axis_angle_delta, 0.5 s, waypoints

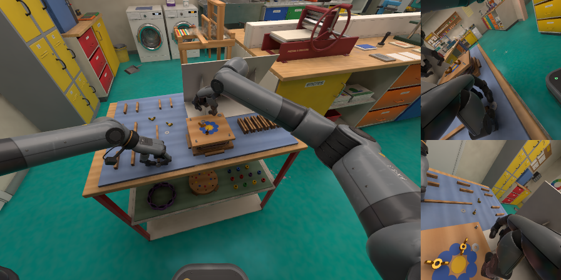R 675 13 113, 1 0 -100, 63 78 1, 17, tips 18 23 108, 26 70 109, 6 44 75, -13 40 67. L 484 193 11, 0 0 -100, -26 96 0, 5, tips 17 -30 107, 25 -59 109, 6 -44 63, -13 -42 57. Base. Head 0 47. Camera 129 -1 522, 68 -1 -73, -1 -100 0

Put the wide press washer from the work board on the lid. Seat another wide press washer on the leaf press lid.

right position: -1.3 1.1 -3.6; rotation: -0.16 0.98 -0.08 0.2; thumb: 0.0 -0.1 0.0; index: 0.0 0.1 0.0; middle: 0.0 0.0 0.0; ring: 0.0 0.0 0.0
left position: 0.0 0.1 -0.2; rotation: 0.33 0.85 -0.42 0.1; gripper: 0.0; thumb: 0.1 -0.9 -0.3; index: -0.1 0.9 -0.4; middle: 0.0 0.0 0.0; ring: 0.0 0.0 0.0
head: 0.1 0.0
